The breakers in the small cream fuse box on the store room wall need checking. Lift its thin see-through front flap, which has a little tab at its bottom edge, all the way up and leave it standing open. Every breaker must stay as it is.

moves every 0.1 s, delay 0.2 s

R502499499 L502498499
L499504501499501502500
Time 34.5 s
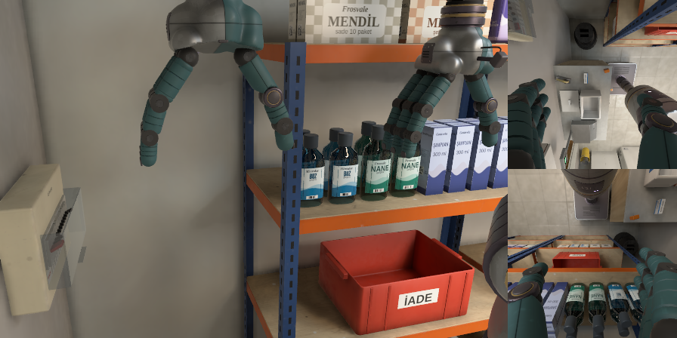C517 R604550475500600499404500473202t500381732i537616735m500616735r463616735e699441419 L485539423500600500597500526202t500620732i537383734m500383734r463383734e563441343

L493514505498503506500
R502498499 L487527510496505511500
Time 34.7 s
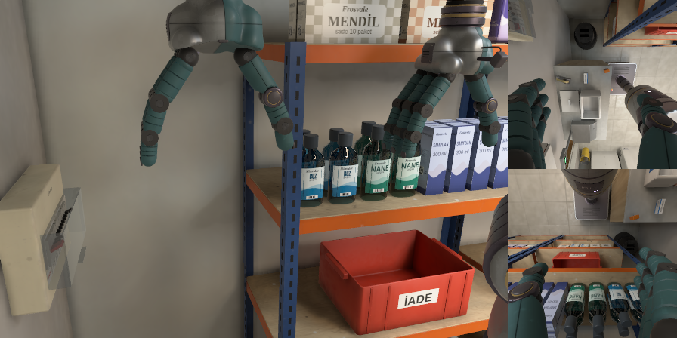C517 R604550475500600499404500473202t500381732i537616735m500616735r463616735e699441419 L485539424500600500597500526202t500620732i537383734m500383734r463383734e562441344

L481536514495507515500
L478542516494508517500
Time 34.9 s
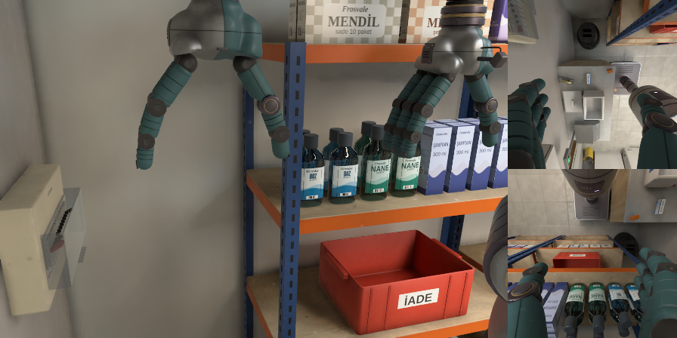C517 R604550474500600499404500473202t500381732i537616735m500616735r463616735e699441419 L482545425493600497597507522202t500620732i537383734m500383734r463383734e561441345

L477543516495509518500
L477544515495509518500
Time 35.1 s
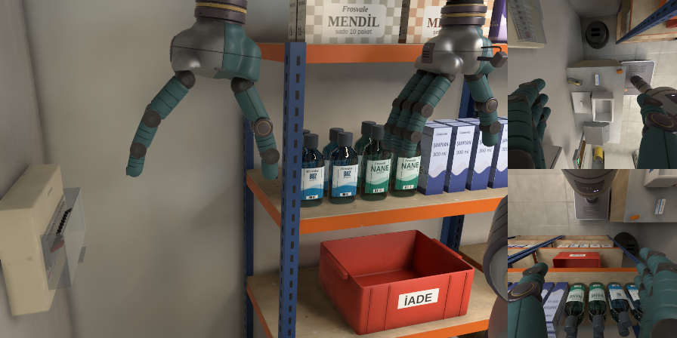C517 R604550475500600499404500473202t500381732i537616735m500616735r463616735e699441419 L476554428482598493597519517202t500620732i537383734m500383734r463383734e557441348

L477544515495509518500
L477544515495510518500
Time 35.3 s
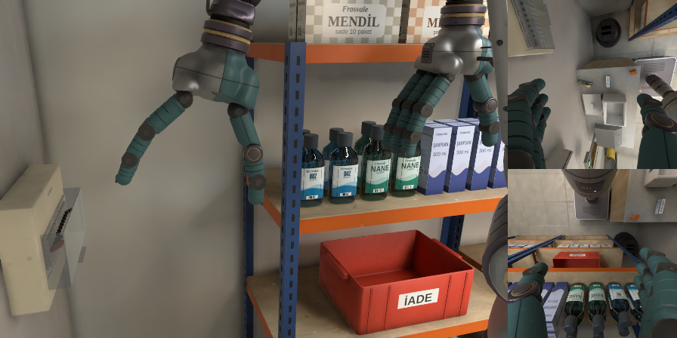C517 R604550475500600499404500473202t500381732i537616735m500616735r463616735e699441419 L470563432470595490595531510202t500619732i537383734m500383734r463383734e553442352

L477544516495510518500
L477545516496510518500
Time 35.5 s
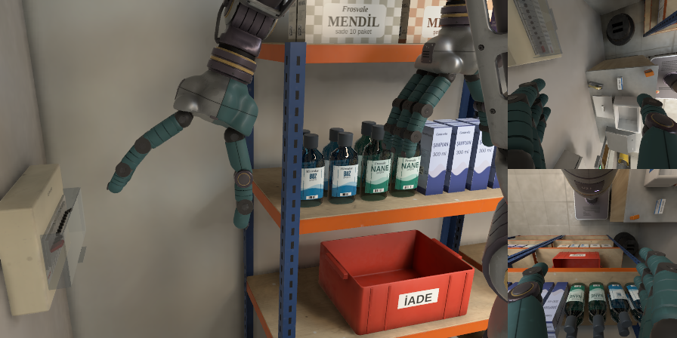C517 R604550475500600500404500473202t500381732i537616735m500616735r463616735e699441419 L465572434458590487591542502202t500619732i537383734m500383734r463383734e547444357

L477545516496510518500
L478545516495510518500
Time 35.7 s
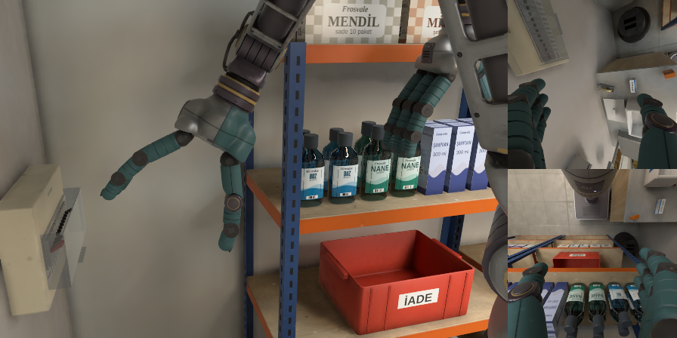C517 R604550475500600500404500473202t500381732i537616735m500616735r463616735e699441419 L458584438444582486583555493202t500619732i537383735m500383735r463383735e540447363

L478545516495510518500
L477545516495510518500
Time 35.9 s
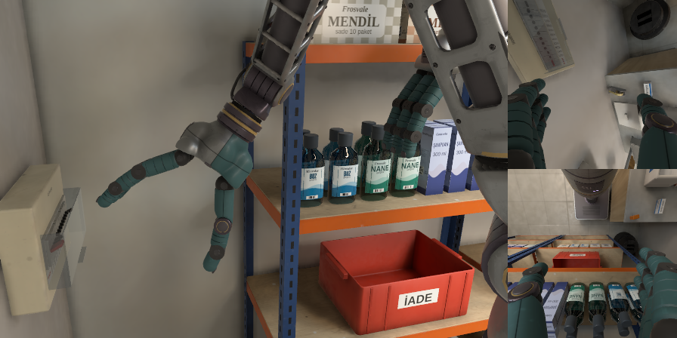C517 R604550475500600500404500473202t500381732i537616735m500616735r463616735e699441419 L453591441436576487577562487202t500619732i537383735m500383735r463383735e531451371

L477545515495510517500
L478544515495509517500
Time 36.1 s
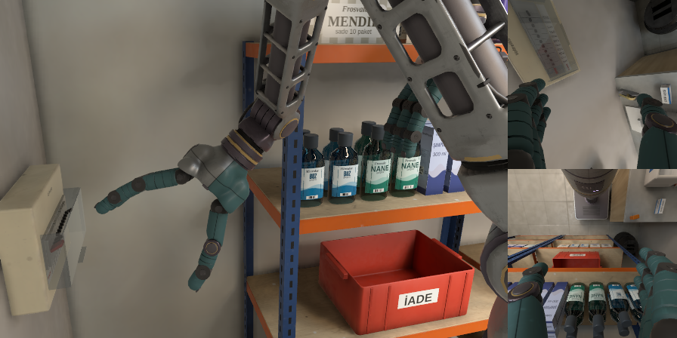C517 R604550475500600500404500473202t500381732i537616735m500616735r463616735e699441419 L447602445425565488565572478202t500619732i537383735m500383735r463383735e522458381

L478543514495509516500
L479542514495509516500
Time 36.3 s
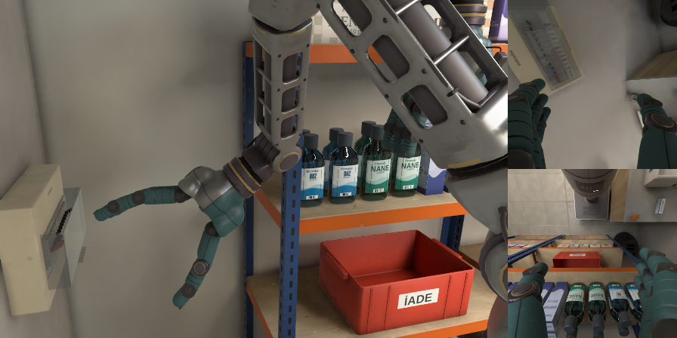C517 R604550475500600500404500473202t500381732i537616735m500616735r463616735e700441419 L442609447419558489558577473202t500619732i537383735m500383735r463383735e514468391

L478541513495509516500e475558555
L479542513495509516500e486558561
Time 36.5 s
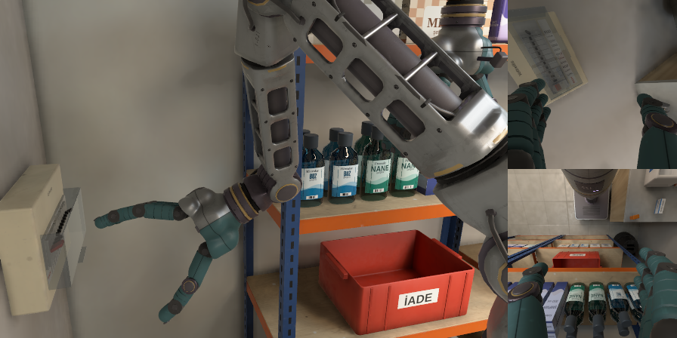C517 R604550475500600500404500473202t500381732i537616735m500616735r463616735e700441419 L437618450413548492548581467202t500619732i537383735m500383735r463383735e506479402

L479541513495510516500e490561558
L480540513495509515500e487568548
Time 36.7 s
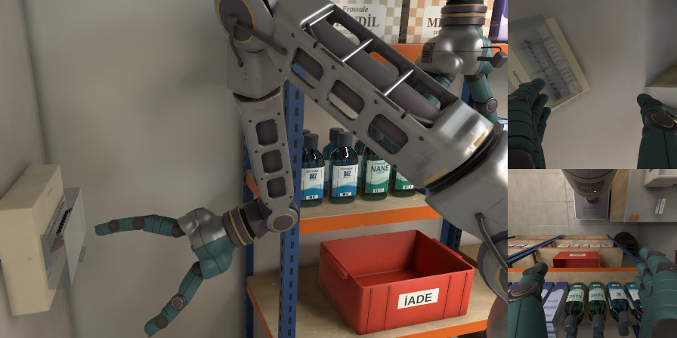C517 R604550474500600500404500473202t500381732i537616735m500616735r463616735e700441419 L432626453408538495537585461202t500619732i537383735m500383735r463383735e503491414

L479540512495509515500
L478540511495508515500
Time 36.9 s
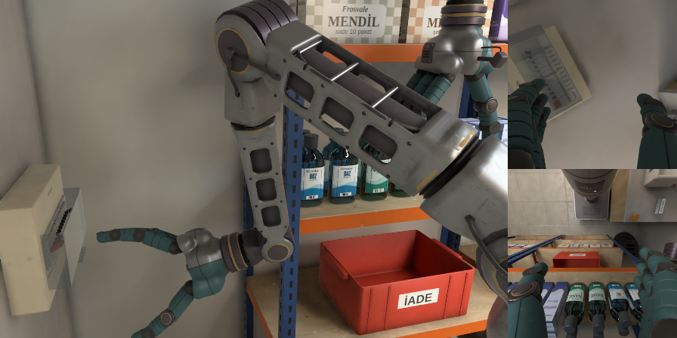C517 R605550475500600500404500473202t500381732i537616735m500616735r463616735e700441419 L427634456404527500525586456202t500619732i537383735m500383735r463383735e501504424

L478540510495508515500
L479538511495508514500
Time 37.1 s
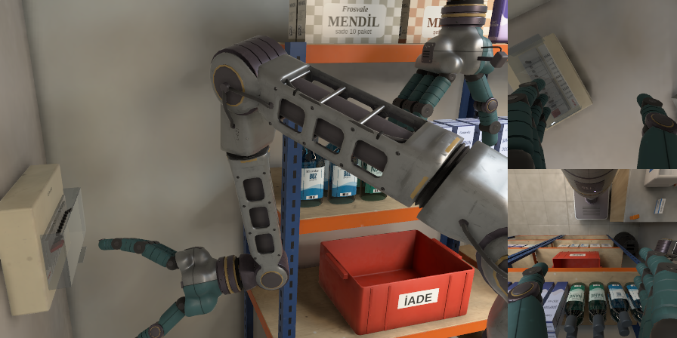C517 R604550475500600500404500473202t500381732i537616735m500616735r463616735e700441419 L421645460401515505510586451202t500619732i537383735m500383735r463383735e498519431

L481534510495508512500
L485528509496507510500
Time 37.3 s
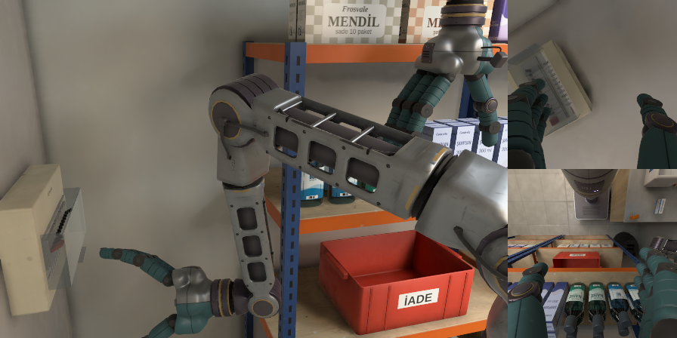C517 R604550475500600500404500473202t500381732i537616735m500616735r463616735e700441419 L417651461401507508502585448202t500619732i537383735m500383735r463383735e498534436

L489521506497506508500
L493514503498504505500
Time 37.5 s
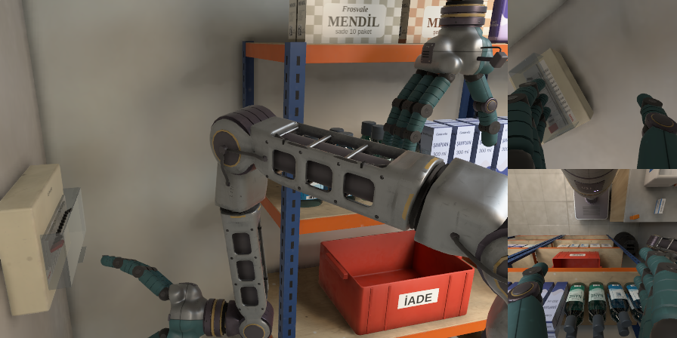C517 R604550475500600500404500473202t500381732i537616735m500616735r463616735e700441419 L414657464401499512493583445202t500619732i537383735m500383735r463383735e498546439

L496507501499503502500
hold
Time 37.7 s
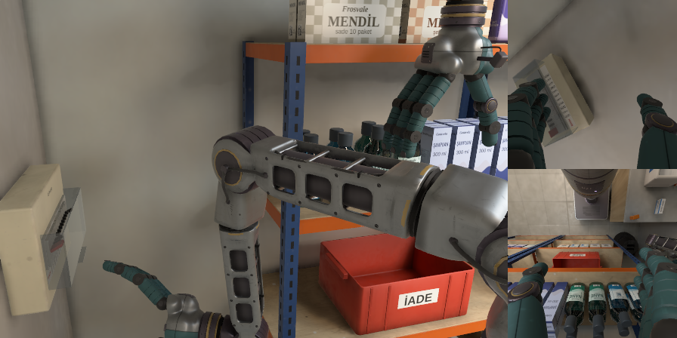C517 R604550475500600499404500473202t500381732i537616735m500616735r463616735e700441419 L411661465401494515486582444202t500619732i537383735m500383735r463383735e498554440

hold
hold
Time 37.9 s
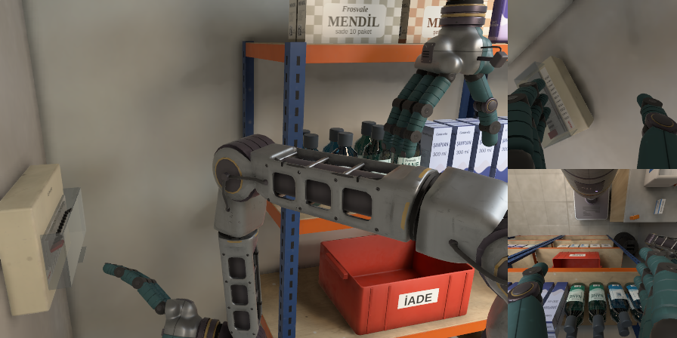C517 R604550475500600499404500473202t500381732i537616735m500616735r463616735e700441419 L411662465402494516486582444202t500619732i537383735m500383735r463383735e498555440

hold
hold
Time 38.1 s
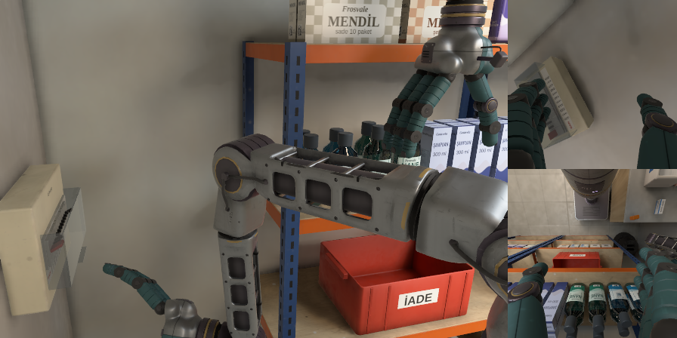C517 R604550475500600499404500473202t500381732i537616735m500616735r463616735e700441419 L411661465402495517486582444202t500619732i537383735m500383735r463383735e498554440

L502497499
hold
L502496498
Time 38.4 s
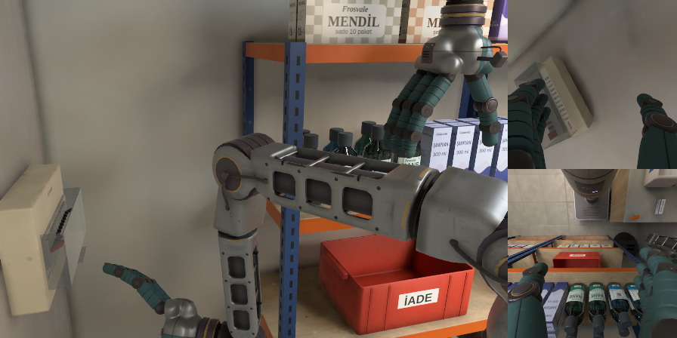C517 R604550475500600499404500473202t500381732i537616735m500616735r463616735e699441419 L411661465402495517486582444202t500619732i537383735m500383735r463383735e498554440

hold
hold
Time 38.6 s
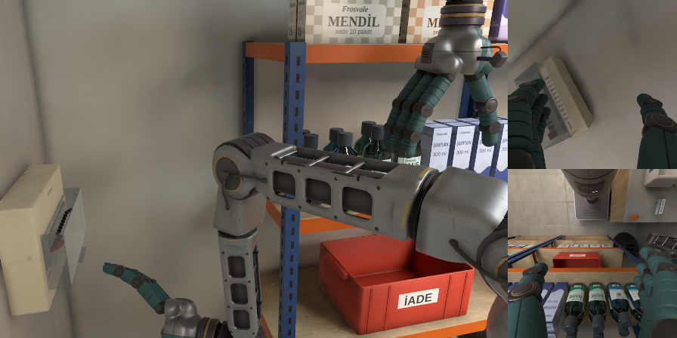C517 R604550475500600499404500473202t500381732i537616735m500616735r463616735e699441419 L411661465402495517486582444202t500619732i537383735m500383735r463383735e498554440

L493502500500500501500
L483506501
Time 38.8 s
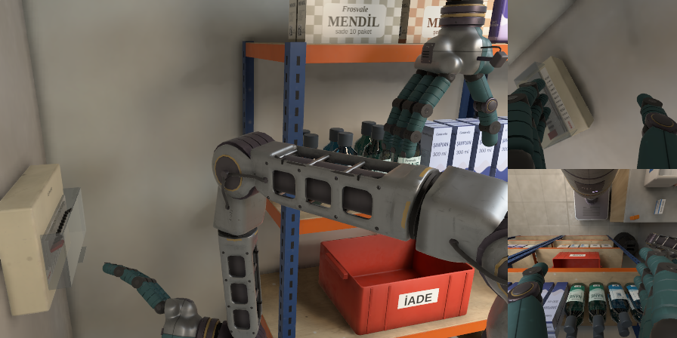C517 R604550475500600499404500473202t500381732i537616735m500616735r463616735e699441419 L411661465402495517486582444202t500619732i537383735m500383735r463383735e498554440

L472504503
L467498505
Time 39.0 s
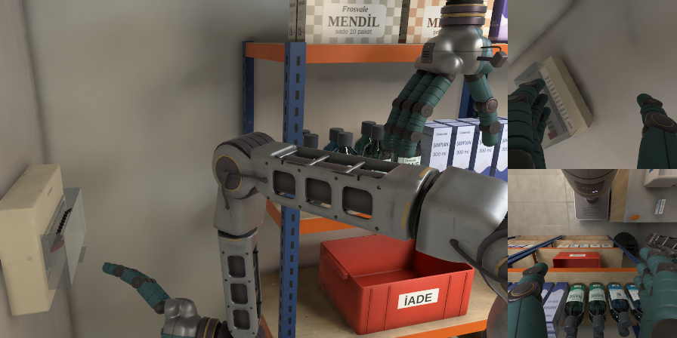C517 R605550475500600499404500473202t500381732i537616735m500616735r463616735e700441419 L409662465402494516486582444202t500619732i537383735m500383735r463383735e497556439

L466494505
L470493504
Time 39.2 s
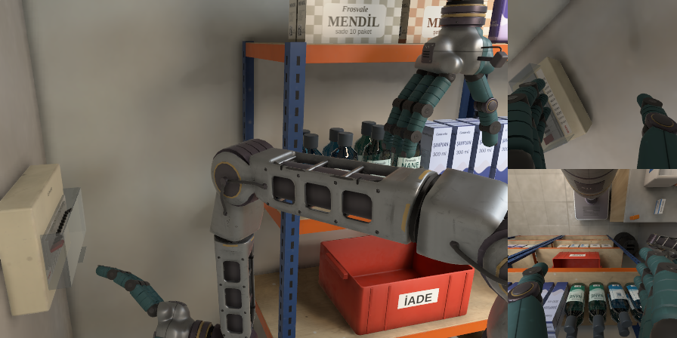C517 R604550475500600499404500473202t500381732i537616735m500616735r463616735e700441419 L403663466402493516485582444202t500619732i537383735m500383735r463383735e497558438

L477490503
L485488503
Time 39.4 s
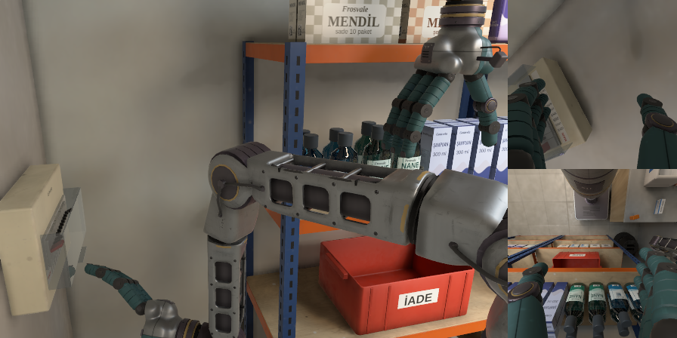C517 R604550475500600499404500473202t500381732i537616735m500616735r463616735e700441419 L396663467402493516485582444202t500619732i537383735m500383735r463383735e496558437

L493486502
L499484501
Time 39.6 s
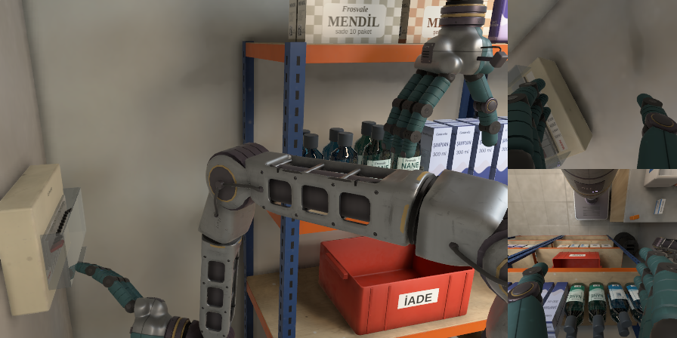C517 R604550475500600499404500473202t500381732i537616735m500616735r463616735e700441419 L391661468402493516485582444202t500619732i537383735m500383735r463383735e495557436

L506485501
L511484502
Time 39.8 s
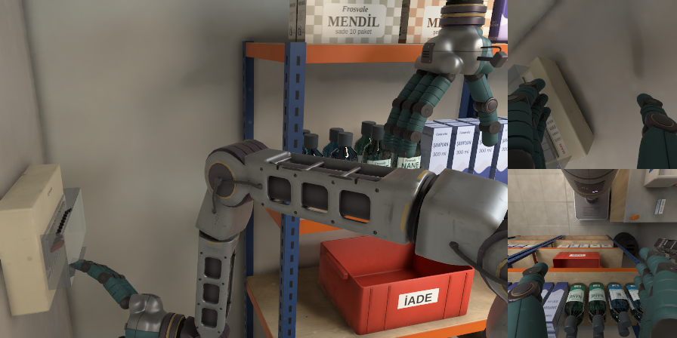C517 R604550475500600499404500473202t500381732i537616735m500616735r463616735e700441419 L389659468402494516486582444202t500619732i537383735m500383735r463383735e495554436

L517482503r500494498
L523479505501500501500r500487496
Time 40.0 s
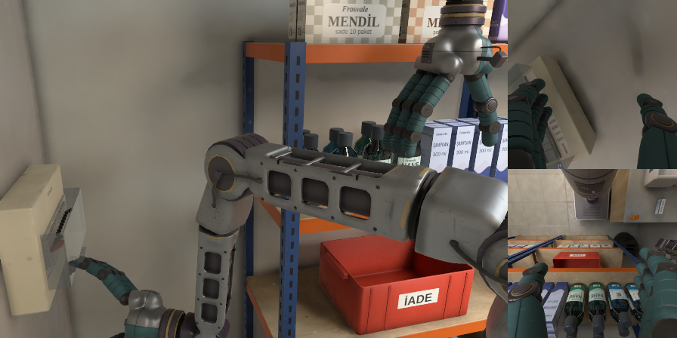C517 R604550475500600499404500473202t500381732i537616735m500616735r463616735e700441419 L391657469402495517486581444202t500619732i537383735m500383735r463391737e495551437

L530472507r500480493
L533464508r500474491e508478506
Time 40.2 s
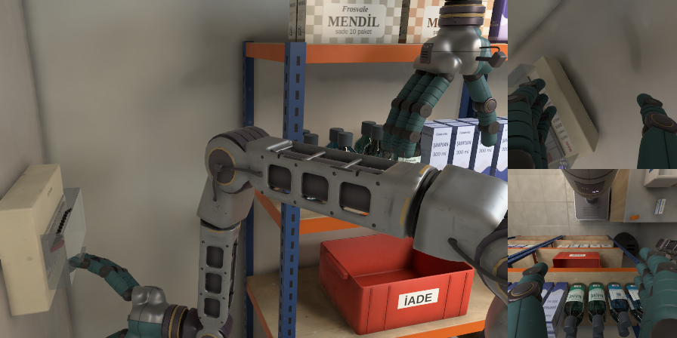C517 R604550475500600499404500473202t500381732i537616735m500616735r463616735e700441419 L394655470401497517487581443202t500620732i537383735m500383735r463400740e496547437

L531464507r500484493e507475503
L525463506
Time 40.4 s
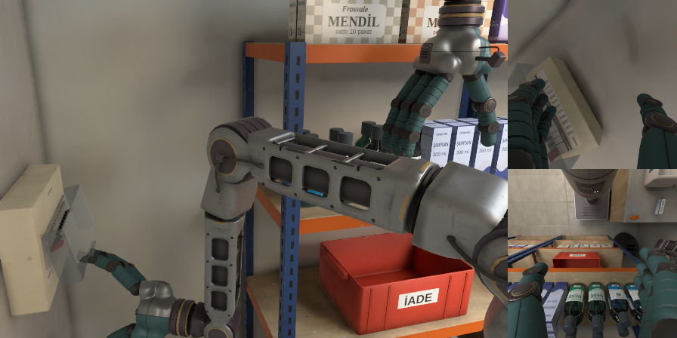C517 R604549475500600499404500473202t500381732i537616735m500616735r463616735e700441419 L400649471402496518486581443202t500619732i537383735m500383735r463385735e498540439

L518460505r500494497
L513457503r500498499
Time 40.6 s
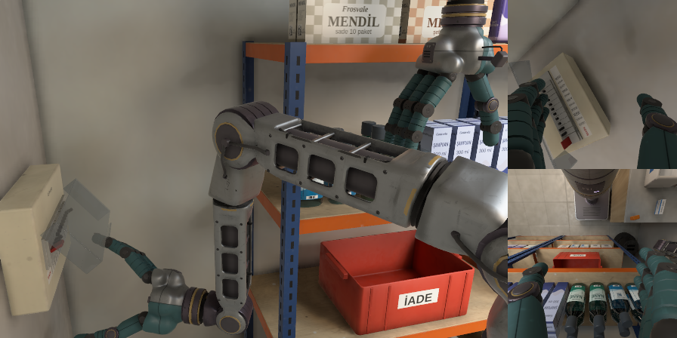C517 R605550475500600499404500473202t500381732i537616735m500616735r463616735e700441419 L407640473402496518487582444202t500619732i537383735m500383735r463376732e500533439

L507456501r500501500
L502458499r500503501
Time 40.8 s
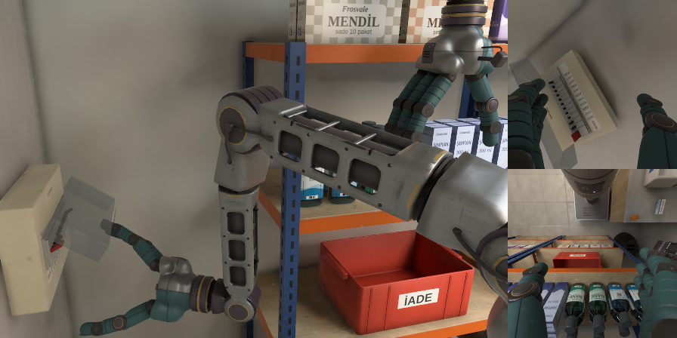C517 R604550475500600499404500473202t500381732i537616735m500616735r463616735e699441419 L409634474402496518487582444202t500620732i537383735m500383735r463375731e502525438

L498462498r500503501
L496468497r500503502
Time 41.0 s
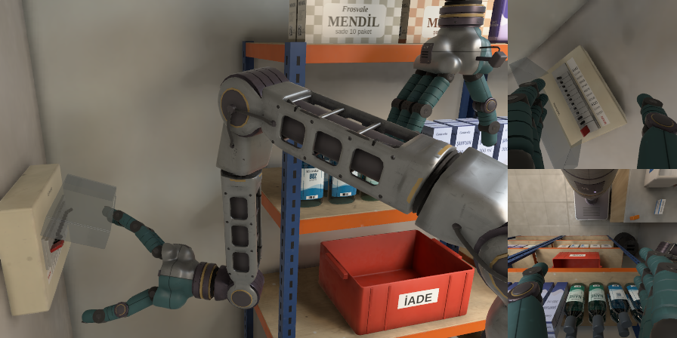C517 R604550475500600499404500473202t500381732i537616735m500616735r463616735e699441419 L410626474402496517487582444202t500620732i537383735m500383735r463377732e503518436

L495473498r500503502
L496478498
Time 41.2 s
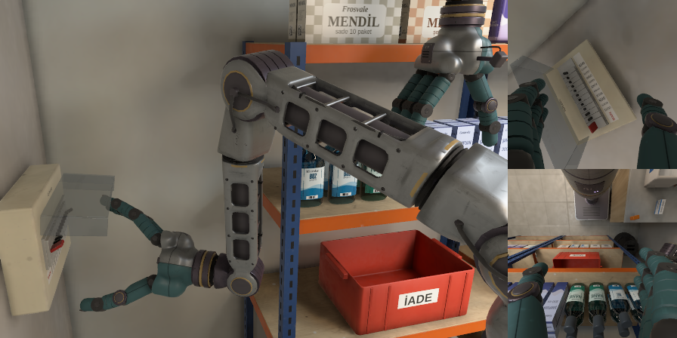C517 R605550475500600499404500473202t500381732i537616735m500616735r463616735e700441419 L409619474402496517486582444202t500620732i537383735m500383735r463379733e504512434

L497484498r500502501
L498489498
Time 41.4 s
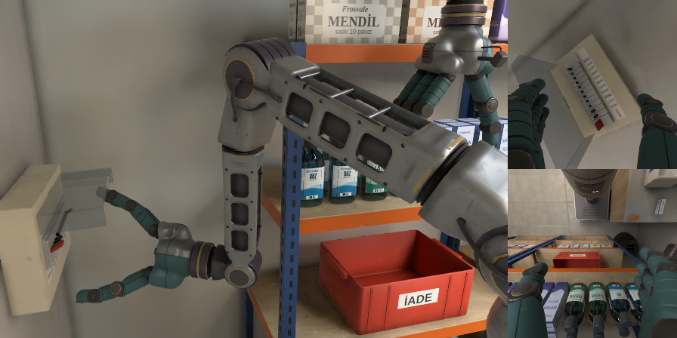C517 R605550475500600499404500473202t500381732i537616735m500616735r463616735e699441419 L408614474402495517486582444202t500620732i537383735m500383735r463382734e504509432

hold
L500494498
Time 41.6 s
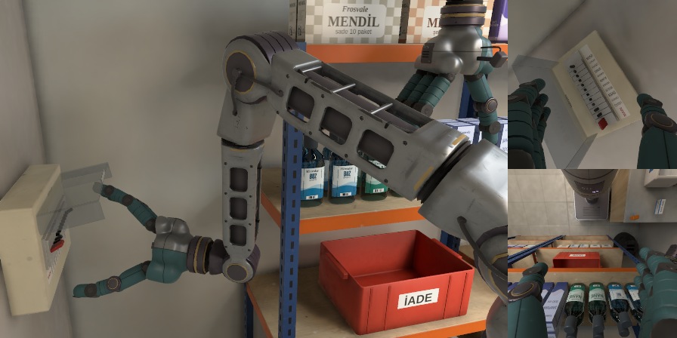C517 R604550475500600499404500473202t500381732i537616735m500616735r463616735e699441419 L407612473402495517486581443202t500619732i537383735m500383735r463386736e505507431

Lr500495498
hold
